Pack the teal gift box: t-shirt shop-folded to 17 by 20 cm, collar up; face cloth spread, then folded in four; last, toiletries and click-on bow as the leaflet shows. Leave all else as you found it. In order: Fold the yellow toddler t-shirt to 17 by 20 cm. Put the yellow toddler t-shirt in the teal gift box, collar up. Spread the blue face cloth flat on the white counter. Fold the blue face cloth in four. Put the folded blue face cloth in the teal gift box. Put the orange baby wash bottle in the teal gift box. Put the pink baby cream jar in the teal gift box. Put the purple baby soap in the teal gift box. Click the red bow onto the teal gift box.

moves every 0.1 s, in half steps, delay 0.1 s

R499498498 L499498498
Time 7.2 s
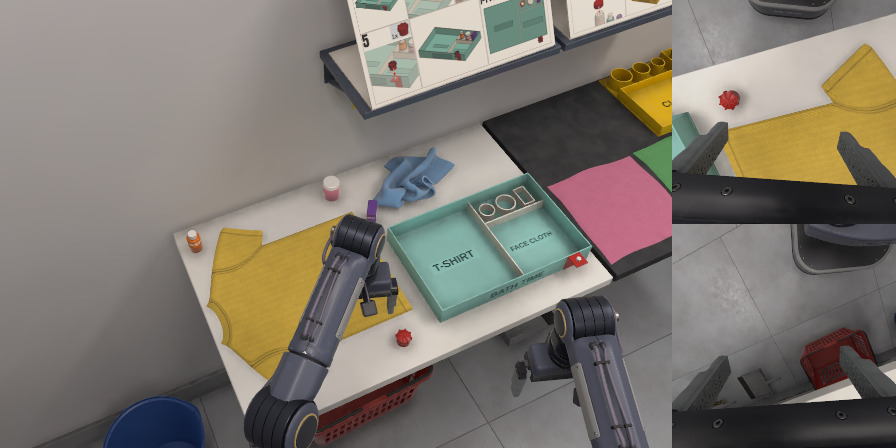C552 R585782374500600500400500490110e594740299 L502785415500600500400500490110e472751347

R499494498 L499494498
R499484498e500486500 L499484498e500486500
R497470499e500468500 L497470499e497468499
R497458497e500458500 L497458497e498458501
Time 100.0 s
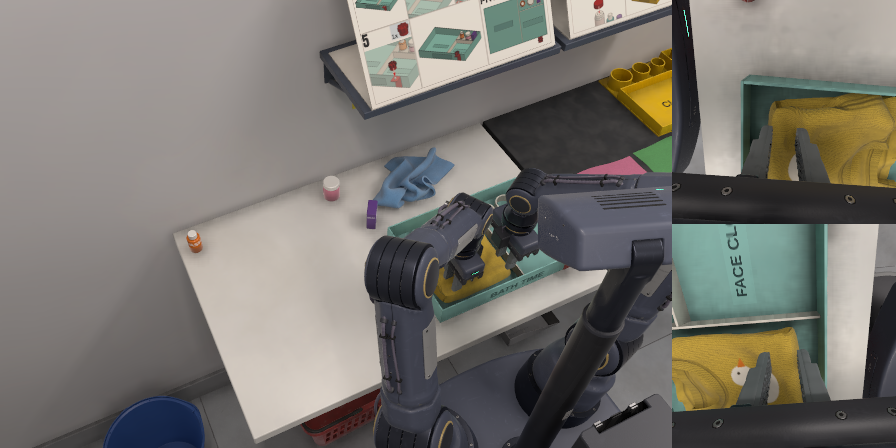C552 R582804459498600503543503410033e638707419 L552804445499600503457497590024e518707385

R506450528499500498500 L505452519
R510450539497500499515 L508450527497500499521
R516450548 L510450533
R517448558497500499514 L511446541500500500514
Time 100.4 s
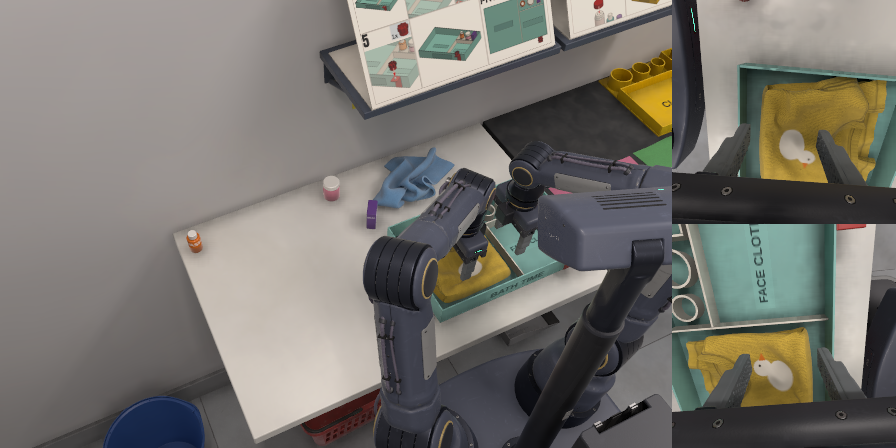C552 R583793467499600501543502410066e639707417 L553793450499600501457499590066e517707385

R519446568 L513446546498500501500
R521450567499500498500 L513450546497500499500
R513468542 L509468529
hold
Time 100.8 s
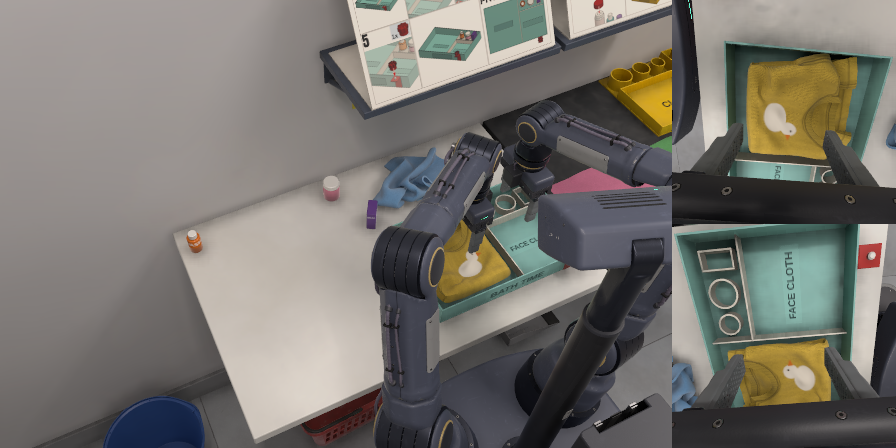C552 R587782481500600500543500410080e636707421 L556782461500600500457500590080e520709391

hold
hold
R499498498500500500500
hold
R497502503501508502497 L497498497
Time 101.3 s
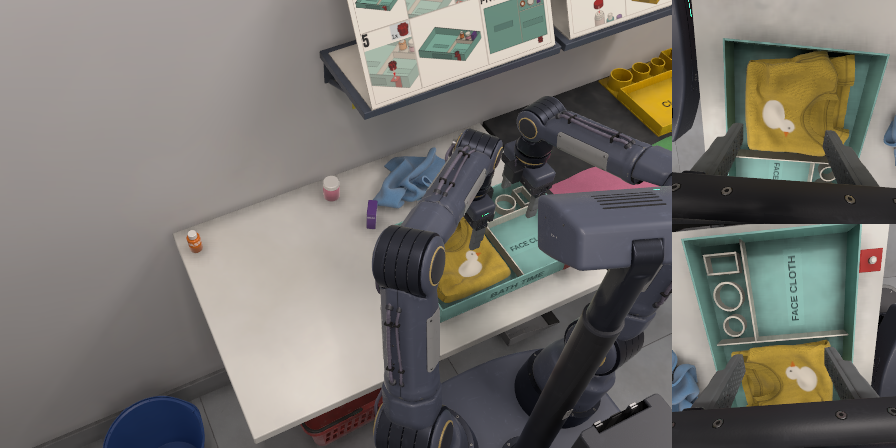C552 R588782481500600500543500410080e636707422 L556782461500600500457500590080e521710392

R489508511504518505500 L493498498
R487510518507526506500 L489498498500500500503
R486512520507530508496 L486498497
R485512518507530508495 L488498496500500500504
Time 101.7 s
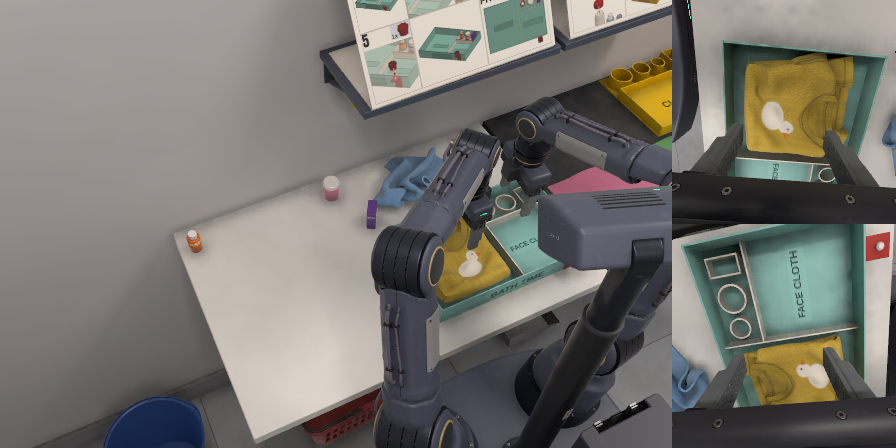C552 R586784484497600502532503405077e635707423 L555782461500600500457500590080e520710392

R485512518507530508500 L489498498
R488510519507528508497 L490496497500500500506
R489510521507528508500 L490496495
R487510522508530505497 L490498495
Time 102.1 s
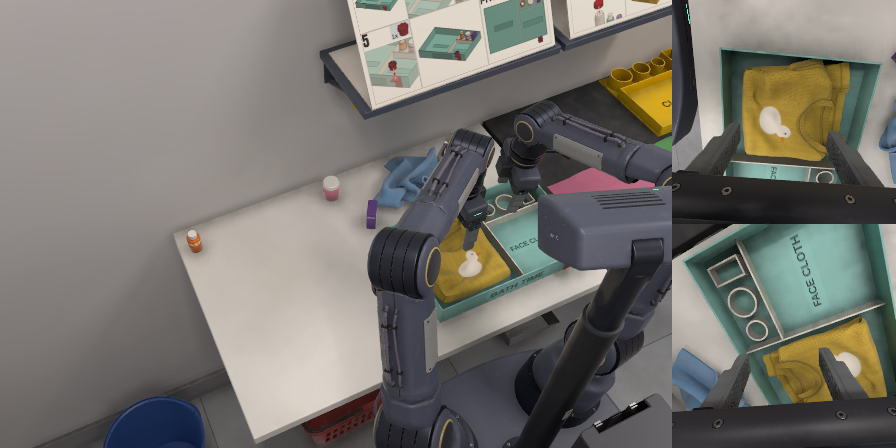C552 R583787489492599509510509401069e634707424 L552782461500600500457500590086e519709391

R486510520508530505500 L489498498
R486510520507528508497 L489496498
R487512522507528508500 L490496495
R487512522507528508497 L490498495500500500504
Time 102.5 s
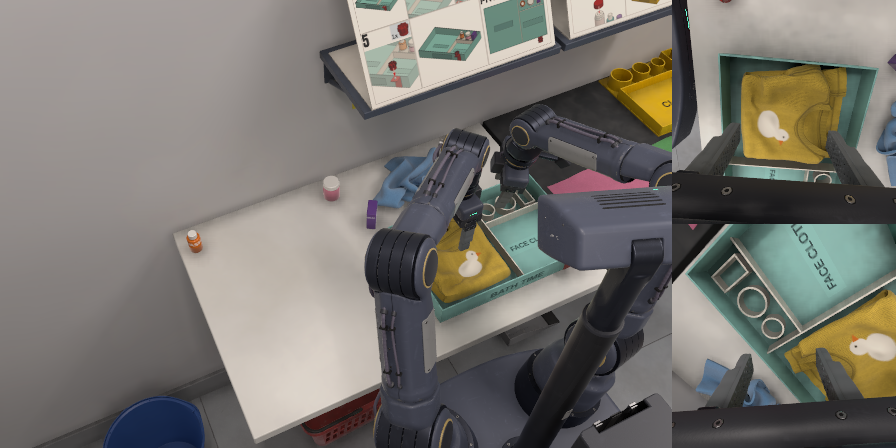C552 R580789494490598516487515402063e632707426 L550781460500600500457500590086e518709390

R487510522507530508500 L490498495
R487510522505528509500 L490498495500500500505
R486512520503528509500 L490496495
R486512520502528510495 L490496495
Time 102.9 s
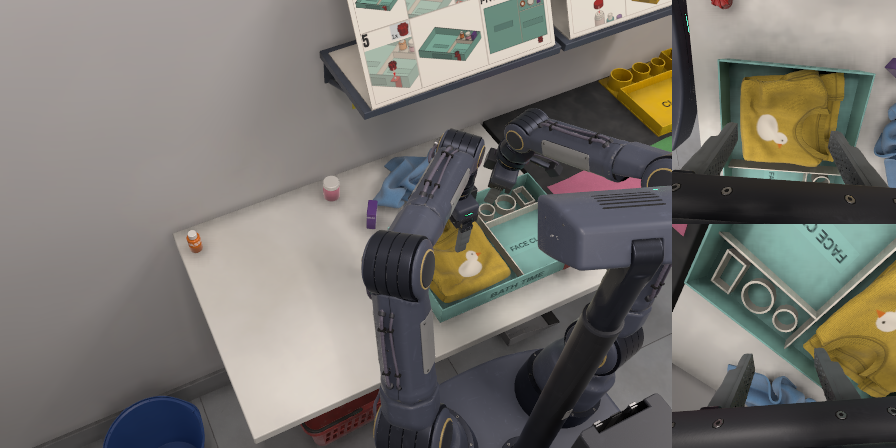C552 R577792499488597523465517408060e630708428 L548781460500600500457500590091e516709389

R486510520501526508500 L490498495
R487510522502526510500 L492498495500500500503
R487512522500528511500 L492496495
R487512522500528511495 L490496495
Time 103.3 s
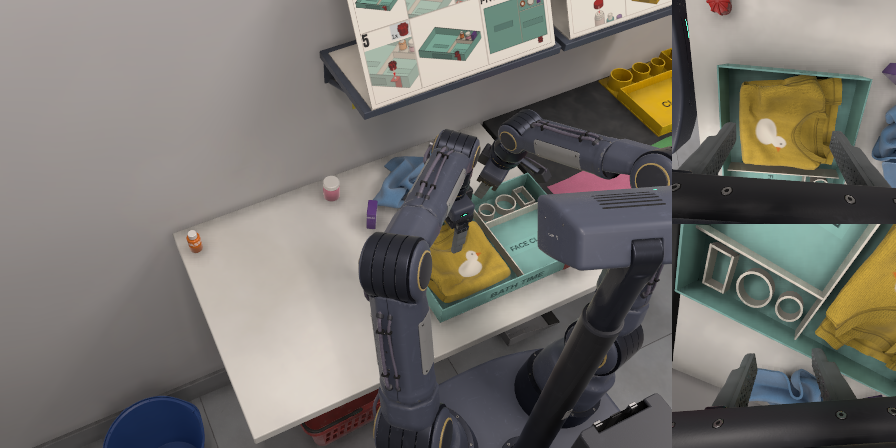C552 R574795504487596526445515418055e626708431 L546781459500600499457500590094e515709388

R485510523500528511500 L490498495
R485510523502528510500 L489498493500500500503
R485512523502528510500 L490498495
R486512525500528511495 L492496495
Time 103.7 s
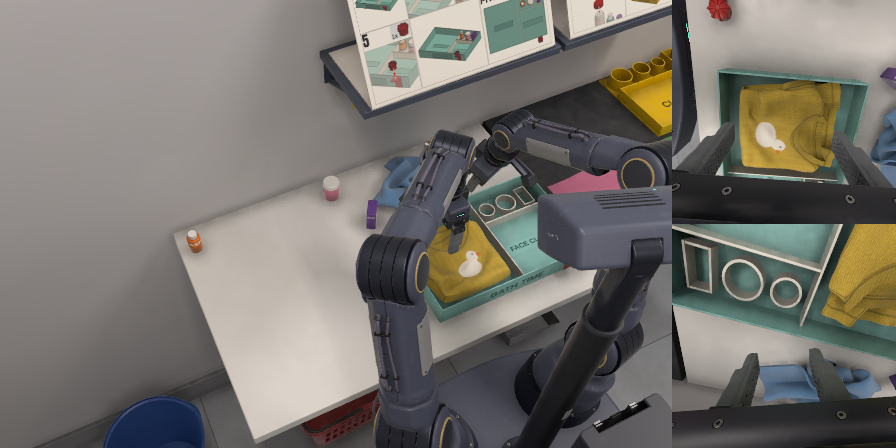C552 R571798510485595529428509431050e622709435 L544780459500600499457501590097e514708387

R486510526500528511500 L492496495
R486510526502528510500 L489496493502500499503
R484510527502528510500 L489498493
R484510527496526508500e465510520 L490498495
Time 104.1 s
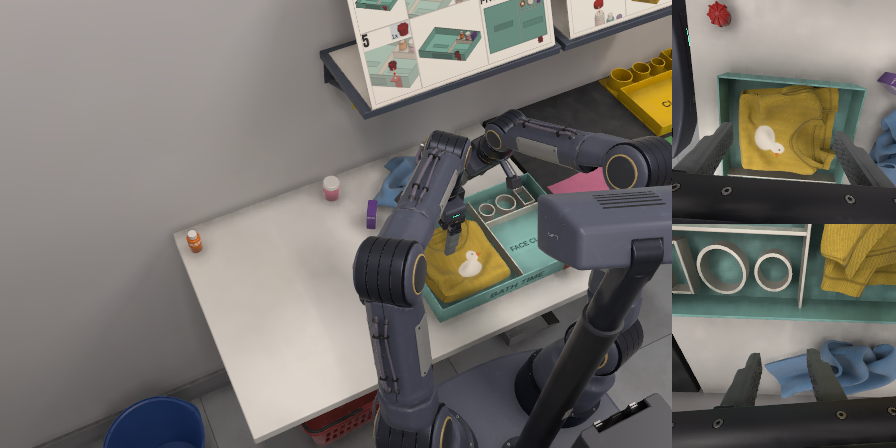C552 R568801516484593532414503449045e617711439 L541780458500600500457500590100e513708386

R485512529491524503500 L489496498
R485512529487522500497 L488496496500500500505
R486512531485522501500 L488494496
R484512532485522501500 L488494496
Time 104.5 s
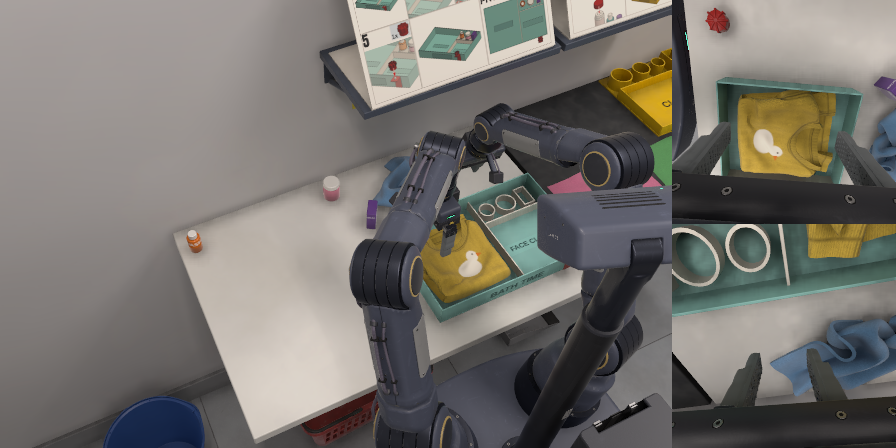C552 R565804522487595529406498466045e609714444 L539779458500600500457500590105e512708385

R484512532485522499500 L488496496
R483512534487522499500 L488496496501500502505
R485510533487520500500 L490496495
R484510532484516497500 L491498493
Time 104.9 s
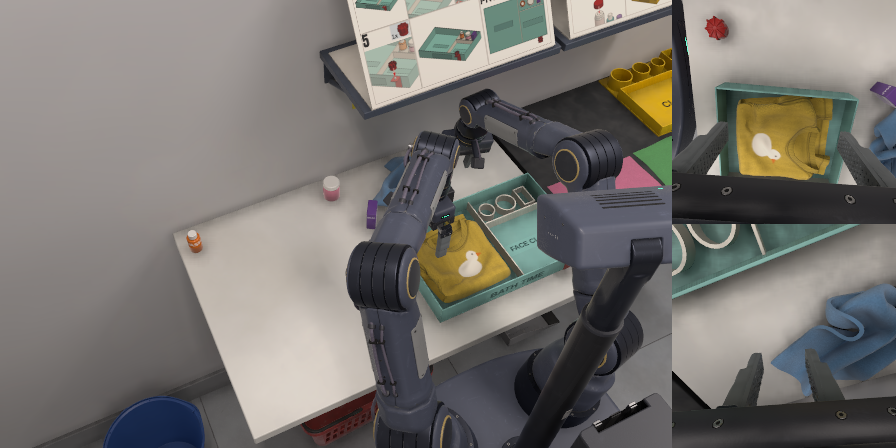C552 R561807530491598520402495483042e601722453 L536778457500600500457500590110e511708384

R483510530481508494500 L488498492
R483510528480502492500 L489500493
R484510527481500490500 L491498493
R487508518486500492500 L493498494
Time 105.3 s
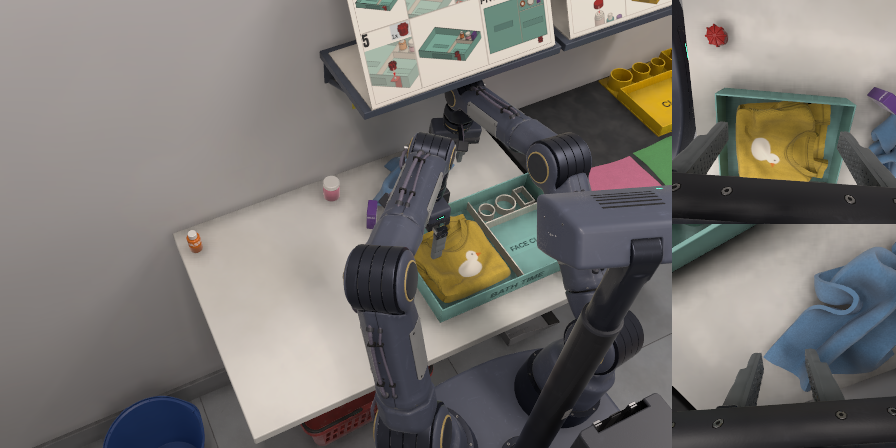C552 R558809537496600507400497491042e593734464 L534778456500600500457500590110e510707382

R494504507492500496500
hold
hold
L499500498
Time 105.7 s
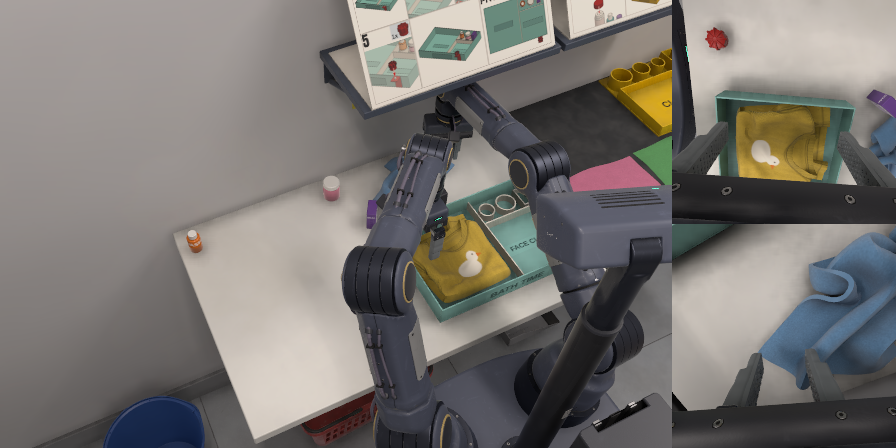C552 R556810540500600499400500491042e589744469 L533778456500600500457500590110e510707381

hold
hold
L499500498
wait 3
R498512501
R494526502500498500500
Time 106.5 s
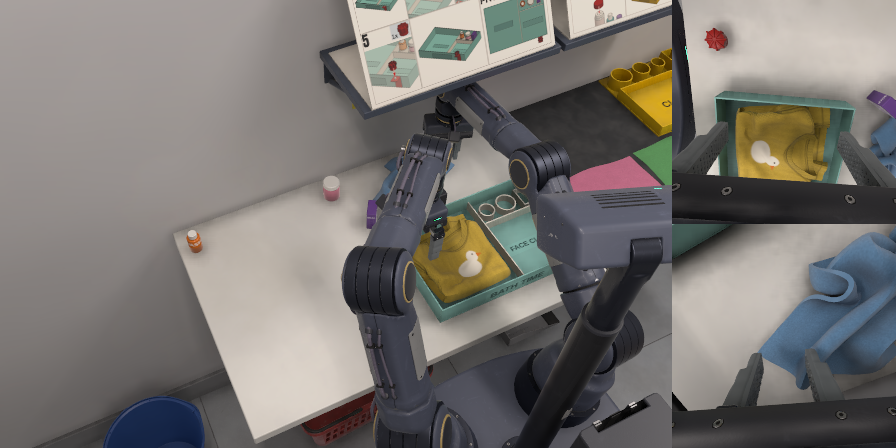C552 R556810540500600500400500491042e589744469 L533779456500600500457500590110e510707382

R494530502500496500500
R496526501
R500522500
R501518497
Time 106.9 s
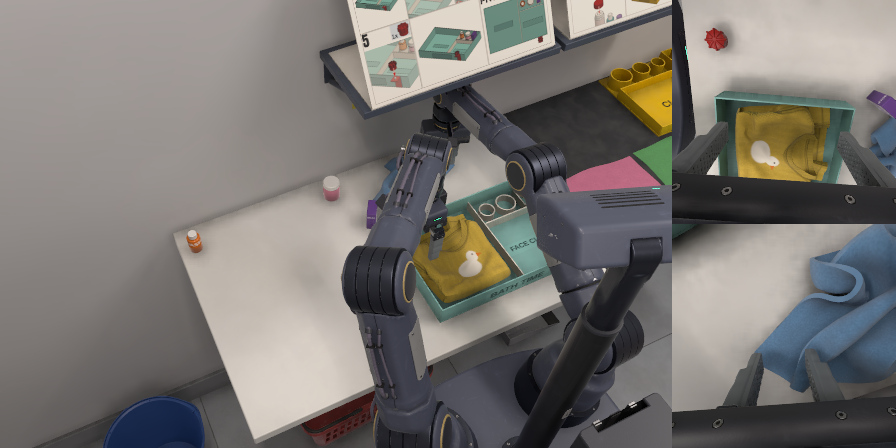C552 R555816541500600500401500489042e588747470 L533779456500600500457500590110e510707382

R501514497
R499512498
hold
hold
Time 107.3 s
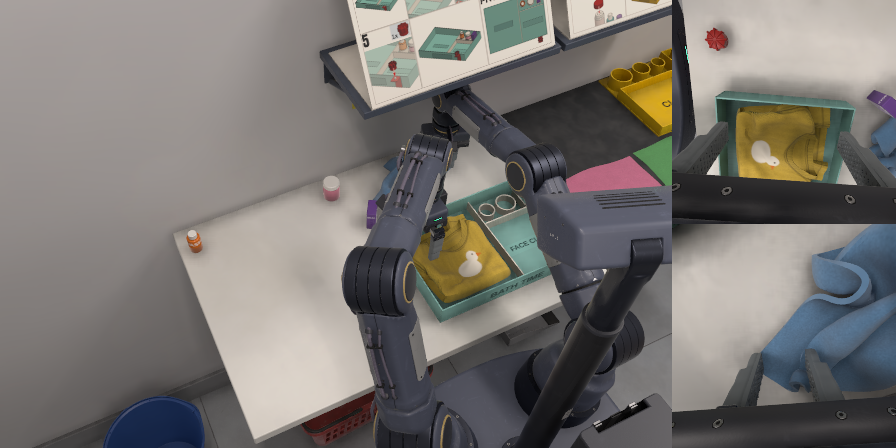C552 R555819541499600500401499489041e588747471 L533778456500600500457500590110e510707382

hold
R499510498499500498495
hold
R497510497499500498490
R494510496501500497490
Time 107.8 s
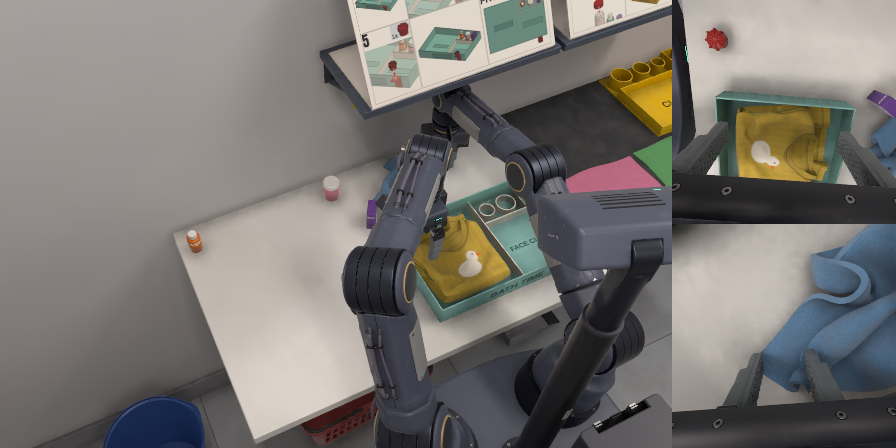C552 R555819541499600500401499489041e588748471 L533779456500600500457500590110e510707382

R499510496501500497495
R499510496499500498500
R497510497499500498490
R494510496499500498490
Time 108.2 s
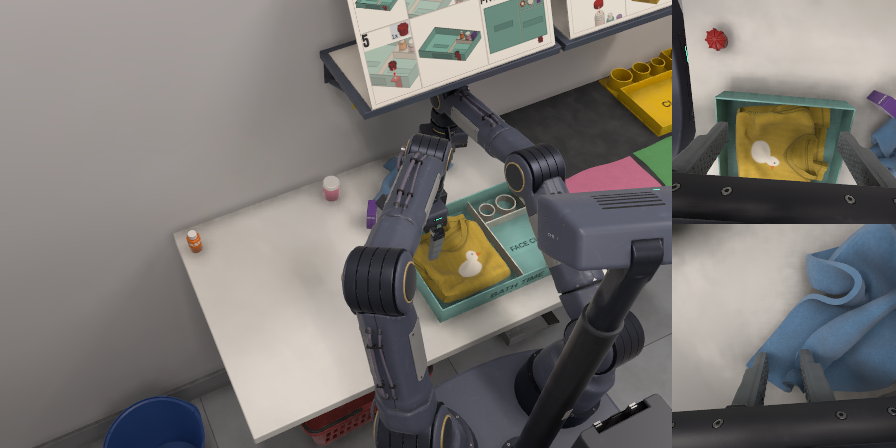C552 R554819541499600500401499489031e588747471 L533779456500600500457500590110e510707382

R496510495
R499510496499500498497
R496510495499500498493
R496510495
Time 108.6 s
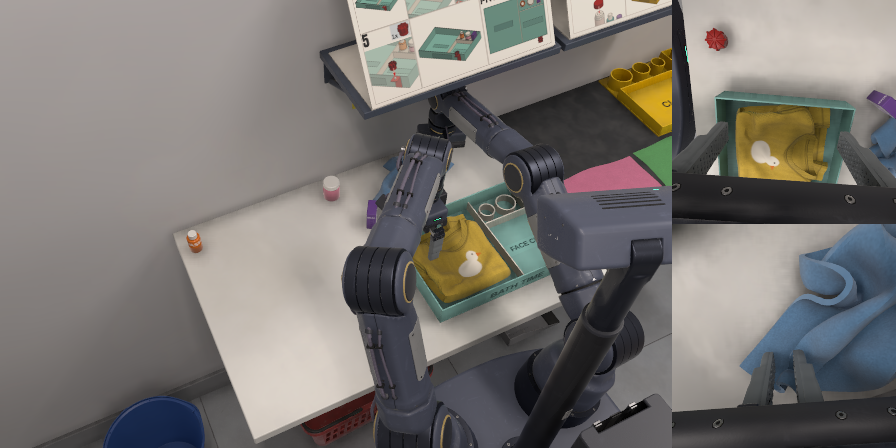C552 R552819541499600501401499489018e587748471 L533779456500600500457500590110e510707382

R497510497499500496493
R496510495
R499510496
hold
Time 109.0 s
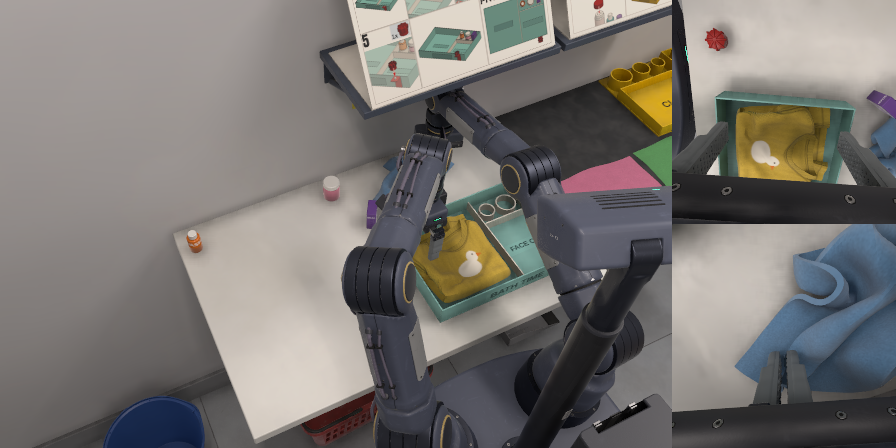C552 R551819540500600501401500489005e586749471 L533779456500600500457500590110e510707382

R499508496
hold
R500510496498500501500
hold
hold
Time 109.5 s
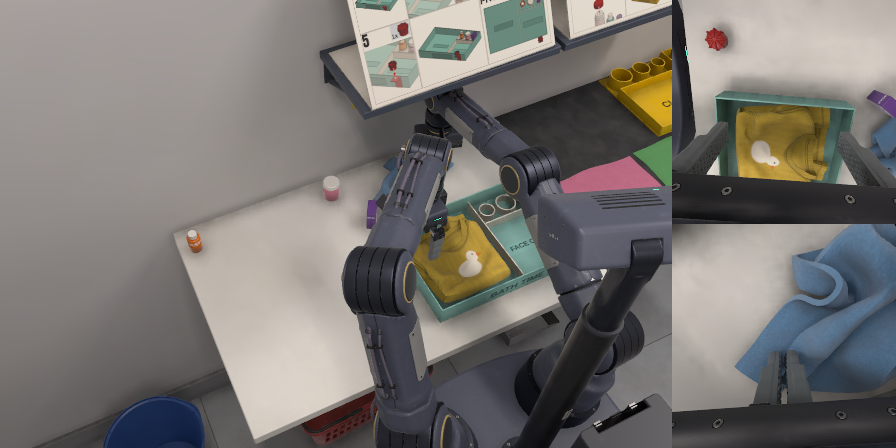C552 R551819540500600500401500489005e586749471 L533779456500600500457500590110e510707382

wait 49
R501504497499500498504
R503500497499500498510
R504496499
R506490498500498500520
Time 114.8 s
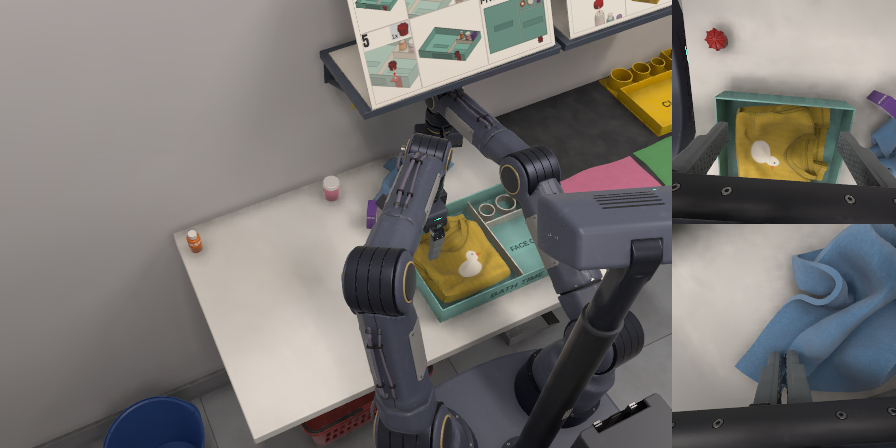C552 R551819540500600500401500489005e586749471 L533779456500600500457500590110e510707382

R506480498500494500500
R506472498500488500530
R506472498500484500500
R506476498500482500526
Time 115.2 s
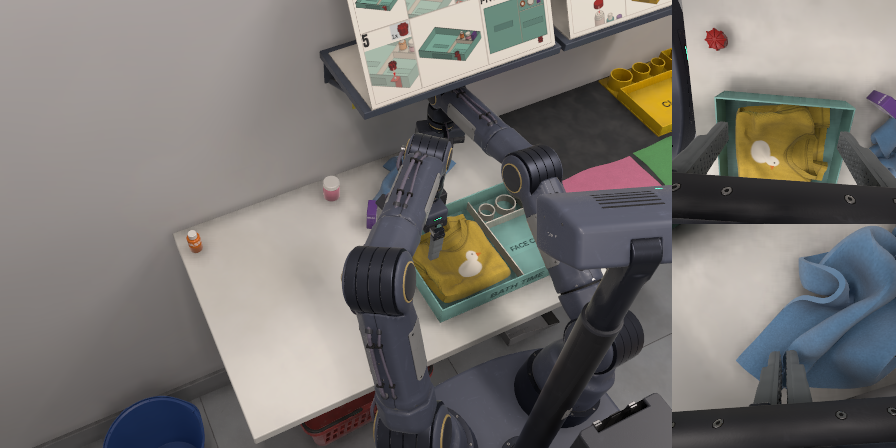C552 R552815540500600500401500484011e587748470 L533779456500600500457500590110e510707382

R505484496500476500500
R505494496500468500500
R504500494500464500500
R506502493500464500503
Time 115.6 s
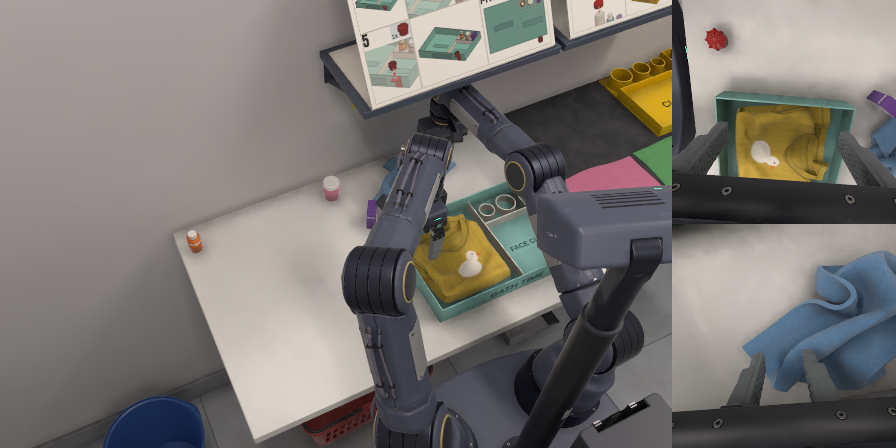C552 R553812540500600500406500466037e588746470 L533778456500600500457500590110e510707382

R508502493500464500500
R507502491500464500500
R507504491500464500500
R509506490500466500500
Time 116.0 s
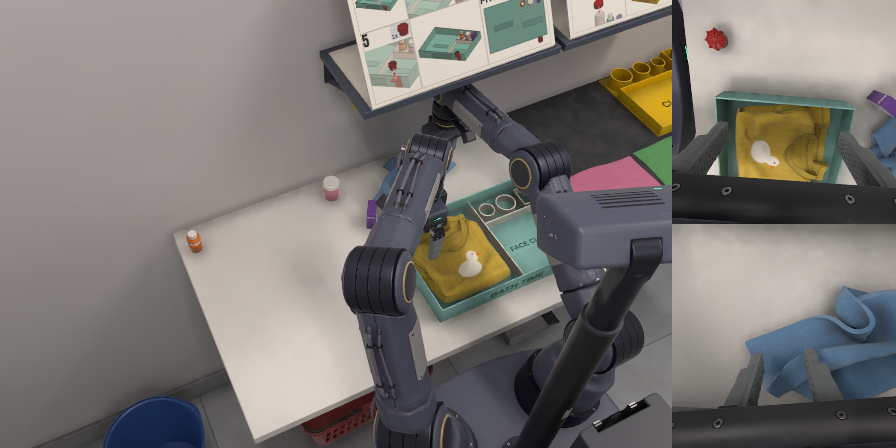C552 R555813539500600500419500441040e590744470 L533779456500600500457500590110e510707382

R506504493500478500500
R501500497502494499503
hold
R501498497500500500500
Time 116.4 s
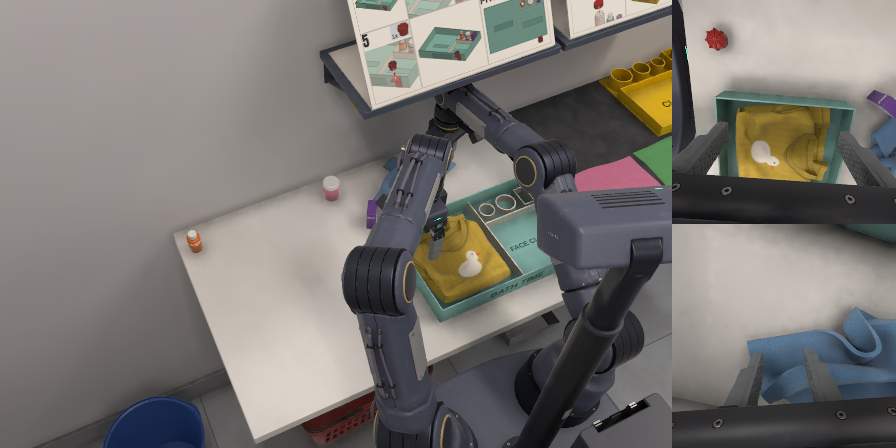C552 R556814538500600500430500429040e591743469 L533779456500600500457500590110e510707382

hold
hold
hold
R504504499
R506510500
